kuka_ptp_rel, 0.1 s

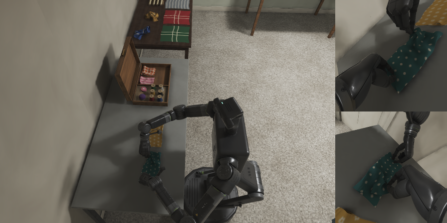R joints 58 19 -53 74 81 -79 -54, 504 -26 852, 0 0 -100, -8 100 0, 0, tips 15 40 122, 17 53 123, 7 45 63, -10 43 56, -22 42 51. L joints 54 48 -69 102 58 -49 26, 484 138 814, -9 -15 -98, -87 50 0, 0, tips 16 -37 123, 16 -57 125, 7 -44 73, -9 -41 64, -22 -40 58. Torso joints 290. Base. Camera 286 742 2336, 6 -62 -78, -100 -7 -2

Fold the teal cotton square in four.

R: PTP_REL {A1 -0.59, A2 0.91, A3 0.17, A4 2.08, A5 -0.36, A6 0.16, A7 2.00}
L: GRIP(1.9)
